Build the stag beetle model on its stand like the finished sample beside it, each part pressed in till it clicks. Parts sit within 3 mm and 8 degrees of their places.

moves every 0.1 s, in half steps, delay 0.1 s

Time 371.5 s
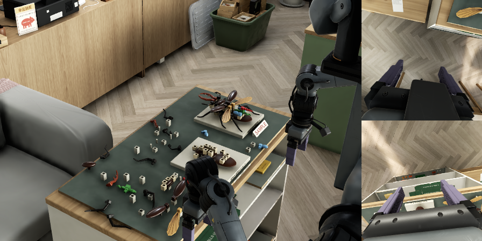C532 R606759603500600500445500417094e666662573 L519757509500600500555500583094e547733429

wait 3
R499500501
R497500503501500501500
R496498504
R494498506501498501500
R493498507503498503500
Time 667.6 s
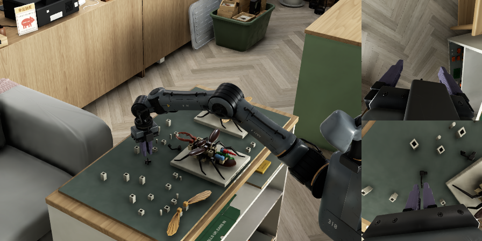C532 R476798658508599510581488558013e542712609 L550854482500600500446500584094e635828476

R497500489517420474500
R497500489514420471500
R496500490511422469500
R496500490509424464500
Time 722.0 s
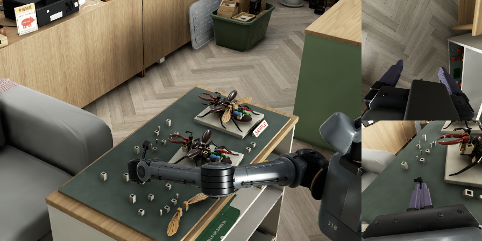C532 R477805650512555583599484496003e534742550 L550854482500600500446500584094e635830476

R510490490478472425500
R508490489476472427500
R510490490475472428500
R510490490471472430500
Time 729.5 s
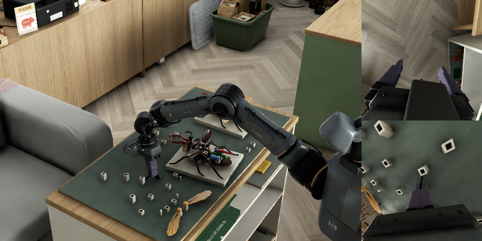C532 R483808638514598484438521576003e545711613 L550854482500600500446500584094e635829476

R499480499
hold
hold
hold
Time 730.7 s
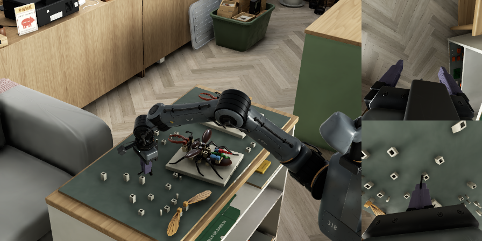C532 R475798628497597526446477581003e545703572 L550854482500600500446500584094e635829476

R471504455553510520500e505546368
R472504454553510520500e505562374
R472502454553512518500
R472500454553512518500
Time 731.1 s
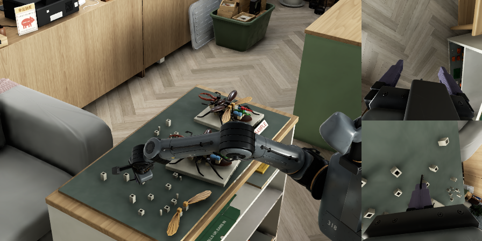C532 R469799618487578562459439568003e547716544 L550854482500600500446500584094e635829476

R474498452553512520500
R475500451551510522500
R480510458544508518500
R484518468533508512500
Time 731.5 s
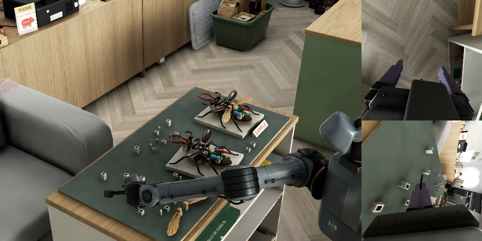C532 R464799608484550585473415545003e548733530 L550854482500600500446500584094e635829476

R491514483518504507500
hold
R499500501
hold
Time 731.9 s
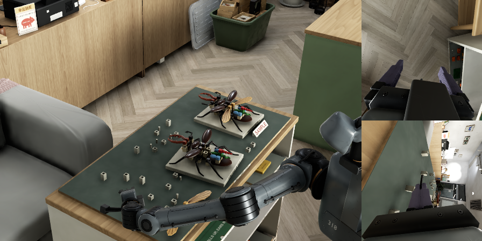C532 R462801604485535592480407532003e548746526 L550854482500600500446500584094e635829476

hold
R500504503499502499500
R500510503
R500512503
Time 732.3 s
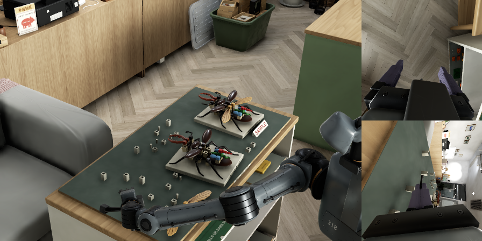C532 R462802604486536592480408532003e548747527 L550854482500600500446500584094e635829476

R500512500
R500512500
R500510500
hold
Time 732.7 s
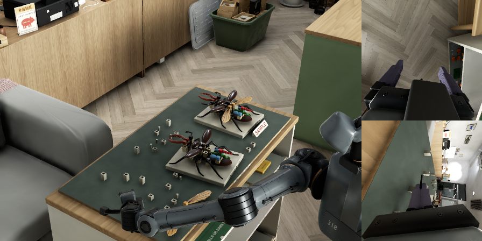C532 R462805604486536592479408532003e547748527 L550854482500600500446500584094e635829476

hold
hold
R500500500500500500510
R500500500500500500509
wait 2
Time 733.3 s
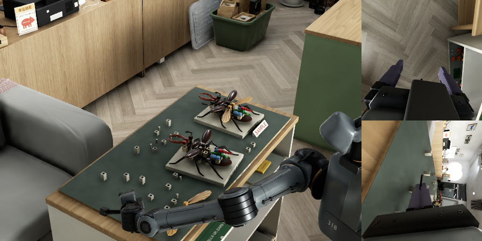C532 R462805604486536592479408533013e547748527 L550854482500600500446500584094e635829476

R501494487
R505482463
R506466459496498499510
R502452477489494497500
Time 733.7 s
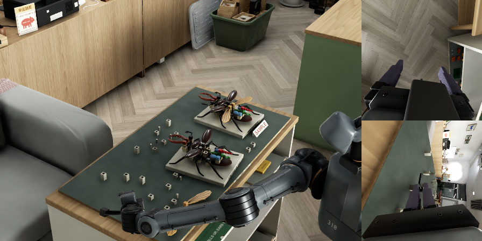C532 R462802599485536592479408533012e550745525 L550854482500600500446500584094e635829476

R499458501479488493500
R497482517463478486500e508392532
R499500521452472484500
R500506517447468485500
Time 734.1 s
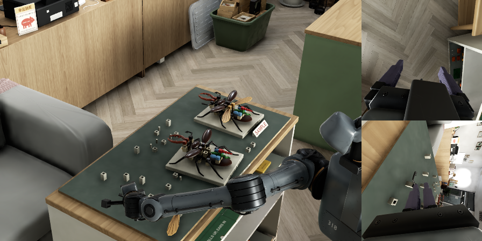C532 R462796600478556580468419548022e552724531 L550854482500600500446500584094e635829476

R502508513446468484500
R503506511447468482500e493424585
R503504511447468482500
R504502513447470482500
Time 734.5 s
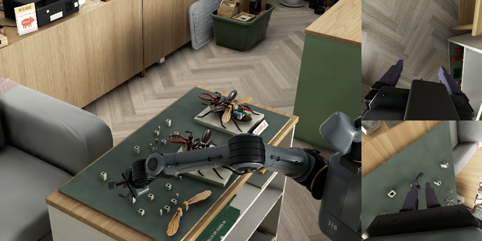C532 R463797603472585545445447565022e551706549 L550854482500600500446500584094e635829476

R506500514447470482500
R506498514449468484500
R506500514449468484500
R507502513449470484500
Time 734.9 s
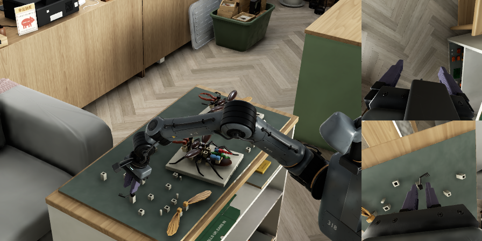C532 R464797605478597502425481563022e547700579 L550854482500600500446500584094e635829476

R507502513462478488500
hold
hold
hold
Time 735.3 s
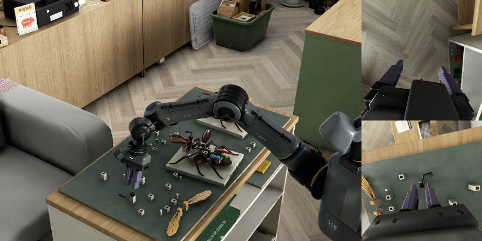C532 R465797607486597478416500555022e545703595 L550854483500600500446500584094e635829476

hold
hold
hold
R500500500499500499500
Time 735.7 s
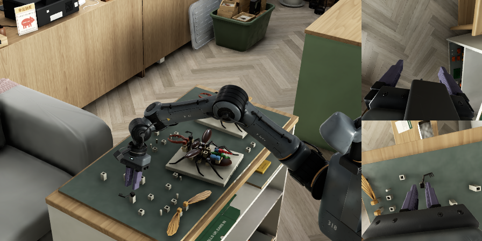C532 R465797607486597479416500555022e545703595 L550854482500600500446500584094e635829476

R500500500
R499500501
hold
hold
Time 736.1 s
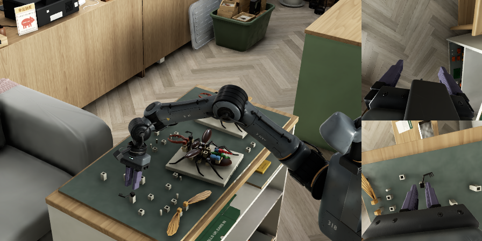C532 R465797607486597478416501555022e545703595 L550854482500600500446500584094e635829476

R499516496503508500500
R496532490504516499500
R494534489
R496530493501504499500
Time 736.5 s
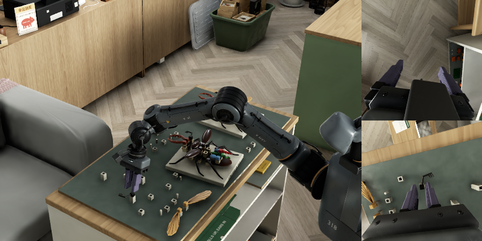C532 R464802606485597481420500560022e543705593 L550854482500600500446500584094e635829476

R497522497
R499514499
hold
hold
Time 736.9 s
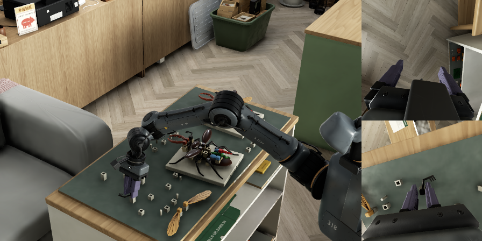C532 R463806605486597481421500561022e542707592 L550854482500600500446500584094e635829476

R500500500500500500478
hold
hold
hold
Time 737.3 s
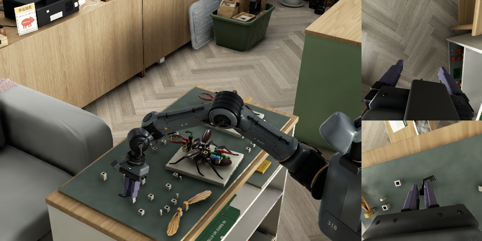C532 R463806605486597481421500561013e542707592 L550854482500600500446500584094e635829476

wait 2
R500500500
R500492500
R500484500
R500476500
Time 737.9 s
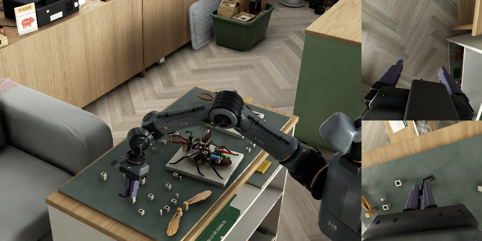C532 R463804605486597481421500561013e542706592 L550854482500600500446500584094e635829476

R500474500
R500482500
R500492500
hold
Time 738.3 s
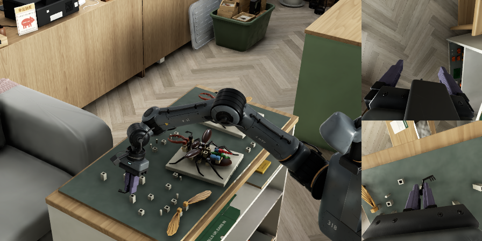C532 R463800605486597481421500561013e544704592 L550854482500600500446500584094e635829476

hold
hold
hold
R500500497
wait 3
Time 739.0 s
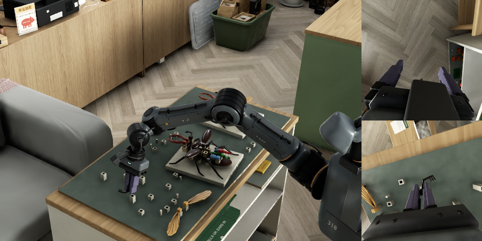C532 R463800604486597481421500561013e544704592 L550854482500600500446500584094e635829476

R529492536499496499500e516484521
R558484573499492499500
R571480588496492499500
R572480587497492497500
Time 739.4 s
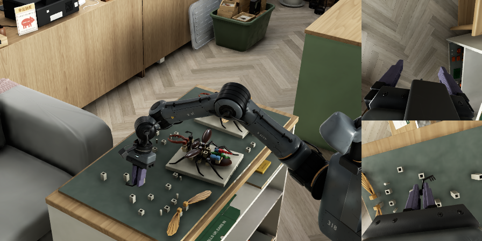C532 R471798615487597480419501558013e547701595 L550854482500600500446500584094e635829476

R571480585499492496500
R568480585499492496500
R568480585497492497500e529488548
R571480585497492497500
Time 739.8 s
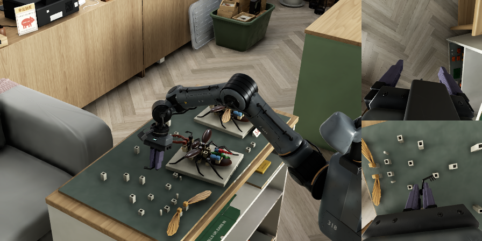C532 R489793636490597477415504553013e554697606 L550854482500600500446500584094e635829476

R571480585497492497500
R568482585499492496500
R568480585499492496500
R565484582497492497500e512518548
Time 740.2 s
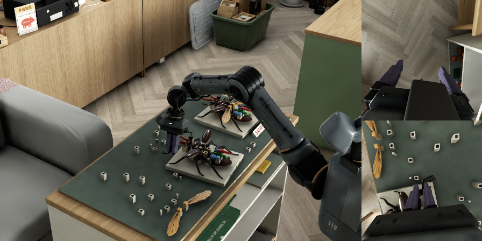C532 R504788655494597475412507547013e560696616 L550854482500600500446500584094e635829476

R551502566497494497500e496530541
R532518542497496494500e492528531
R514516520
hold
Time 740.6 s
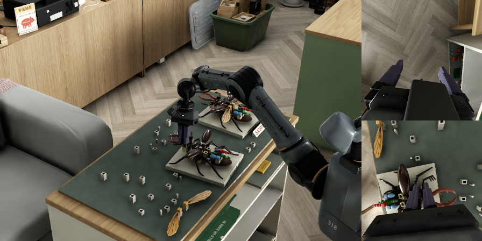C532 R512790665497596472411510544013e559701624 L550854482500600500446500584094e635829476

hold
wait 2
R496502501501498501500
R494502503500498503500
R497504503
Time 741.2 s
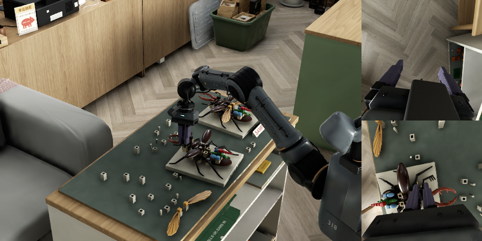C532 R512790666497596473410509543013e559702624 L550854482500600500446500584094e635829476

R499506501
R500510500
R501512499
R501514499
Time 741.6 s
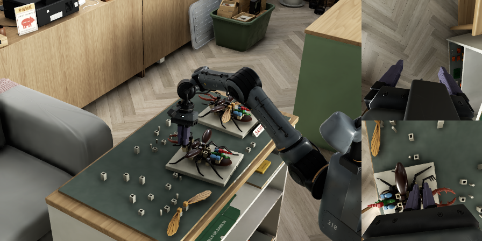C532 R511792666496596473410509543013e558702624 L550854482500600500446500584094e635829476

R503512500
hold
R500502500
hold
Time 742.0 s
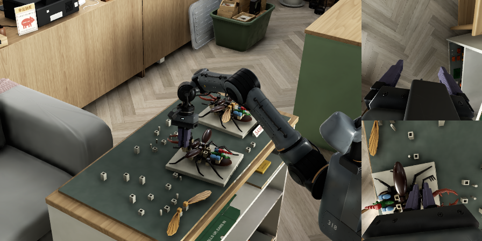C532 R512794666496596473410509543013e558703624 L550854482500600500446500584094e635829476

hold
R500500500500500500510
R500500500500500500509
hold
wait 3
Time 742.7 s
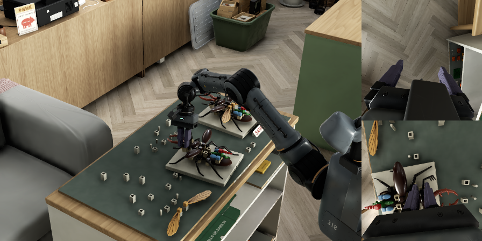C532 R512794666496596473410509543022e558703624 L550854482500600500446500584094e635829476

R501496501500500500527
R500474506
R502454510501508499500
R503464514504532496500
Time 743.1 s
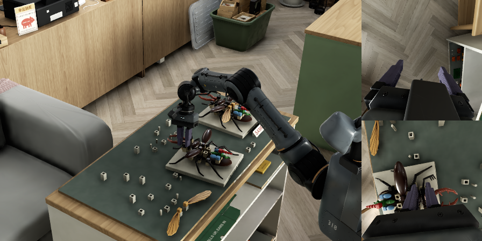C532 R512790666496596473411509544030e560701624 L550854482500600500446500584094e635829476

R503486514506558491500e501486479
R504498510508570489500e495484470
R506500511508572489500e500480469
R506498514508572489500e501480470
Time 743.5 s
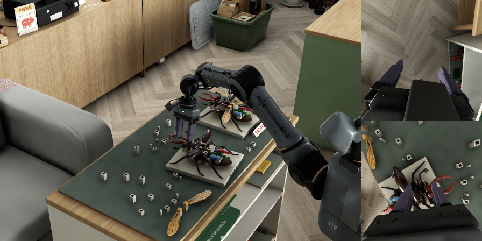C532 R513787669492598480439511578049e561697619 L550854482500600500446500584094e635829476

R507500515508574489500e502484472
R506500514508574489500e502486475
R507500513510572487500e501486476
R507498513510572487500
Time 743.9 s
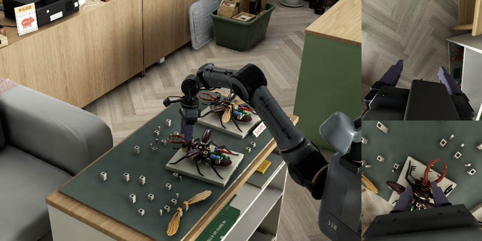C532 R514787672493599491491509599049e561694614 L550854482500600500446500584094e635829476

R509500511508570489500
R507510510508558491500
R504520507506542494500
R503516503503522497500
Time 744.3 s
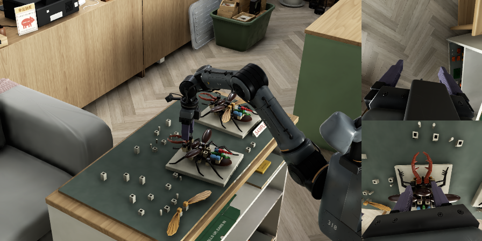C532 R516788675498600499539501592049e560693611 L550854482500600500446500584094e635829476

R501506501501508499500
hold
hold
R499508499499498499500
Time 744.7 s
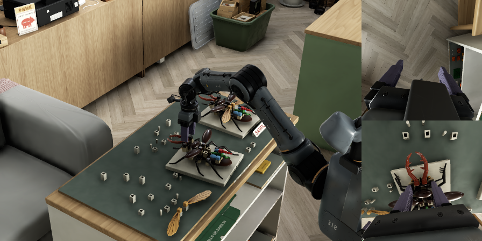C532 R516790675499600500545500589049e560693611 L550854482500600500446500584094e635829476

R499518496497498497500
R500518497
R500510500
R501508499
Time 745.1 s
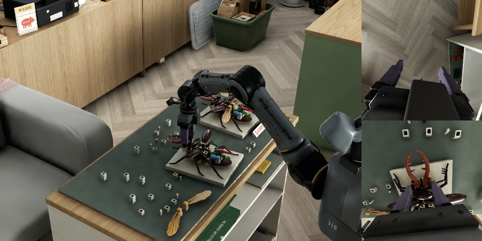C532 R516792675501600499544501590049e559695612 L550854482500600500446500584094e635829476

R504512499
R506514497
R508516497
R510518496
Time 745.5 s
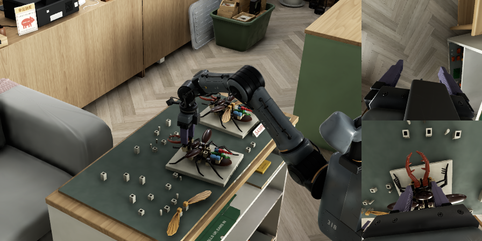C532 R516792675500600499544501590049e559695612 L550854483500600500446500584094e635829476

R510522496
R510528496
R508534497
R508540497
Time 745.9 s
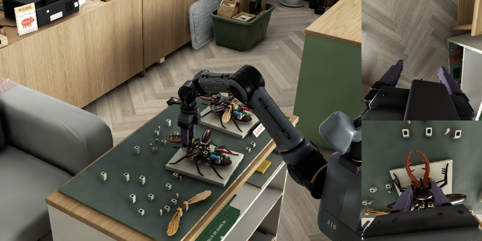C532 R516792675500600499544501590049e559695611 L550854483500600500446500584094e635829476

R510544496
R508540497
R508538497
R508526497500502500500
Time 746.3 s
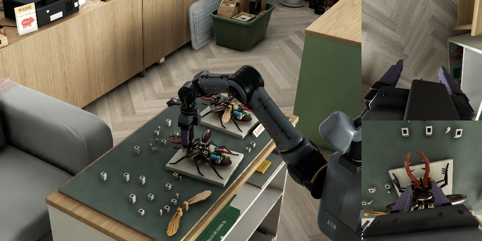C532 R516793675501600499544501590049e558695612 L550854483500600500446500584094e635829476

R507512496
R504496499
R503484500
R499482501
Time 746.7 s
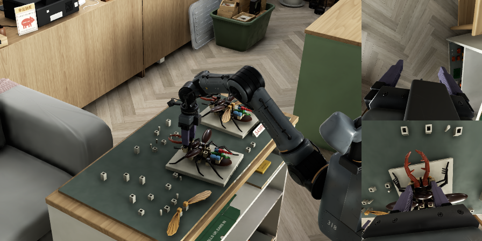C532 R517793674501600498545501590049e559694611 L550854482500600500446500584094e635829476

hold
hold
hold
R487500468500500500460
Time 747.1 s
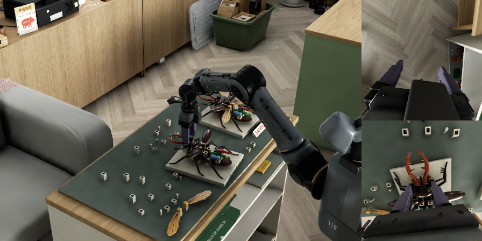C532 R517791674501600499545501590049e560694611 L550854482500600500446500584094e635829476

R472500442500500500460
R478500456500500500460
R493500485
R501500499500500500460
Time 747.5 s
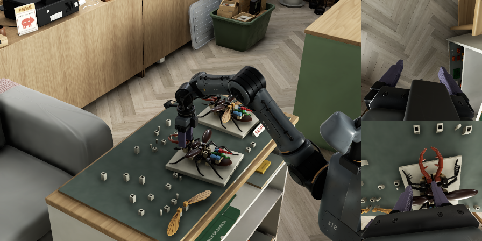C532 R513791666501600499545501590039e559692606 L550854482500600500446500584094e635829476

R501500501500500500469
hold
R499502499
R500508500
